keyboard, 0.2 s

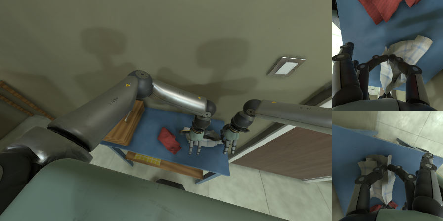R 360 667 289, 0 100 0, 12 0 -99, 0, tips 0 -10 145, 23 85 143, 0 7 146, -23 78 145. L 166 667 285, 0 100 0, 3 0 100, 0, tips 0 11 143, 23 -80 144, 0 -5 142, -23 -80 144. Base. Camera 728, 0 79 62, 100 0 0

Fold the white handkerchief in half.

L> f15 index 0 1 0
